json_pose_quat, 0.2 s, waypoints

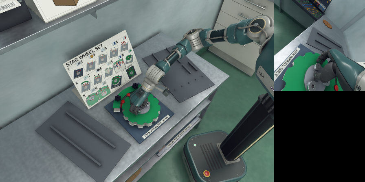R 573 -159 865, 0 -1 -100, 89 45 0, 33, tips 15 23 124, 24 71 126, 6 71 125, -10 40 66, -22 39 60. Base. Camera 719 400 1812, -14 -58 -80, -98 22 1
{"arm": {"position": [0.573, -0.159, 0.865], "rotation": [0.004, 0.524, 0.852, -0.003], "gripper": 0.033, "thumb": [0.015, 0.023, 0.124], "index": [0.024, 0.071, 0.126], "middle": [0.006, 0.071, 0.125], "ring": [-0.010, 0.040, 0.066], "little": [-0.022, 0.039, 0.060]}, "base": [0.000, 0.000, 0.000]}

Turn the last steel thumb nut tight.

{"arm": {"position": [0.573, -0.159, 0.864], "gripper": 0.026, "thumb": [0.015, 0.027, 0.124], "index": [0.024, 0.065, 0.125], "middle": [0.006, 0.066, 0.125], "little": [-0.022, 0.039, 0.059]}}
